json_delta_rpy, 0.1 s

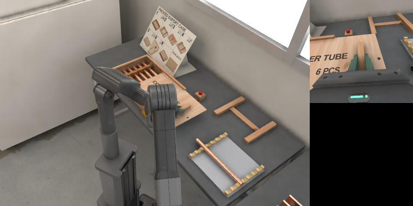R -155 589 82, 37 74 -56, 89 -45 -1, 20. Base. Camera 215 -467 1225, -32 64 -70, 88 47 3

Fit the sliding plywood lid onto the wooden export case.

{"arm": {"position": {"x": -18.8, "y": 9.4, "z": -0.3}, "grip": 0.00}}
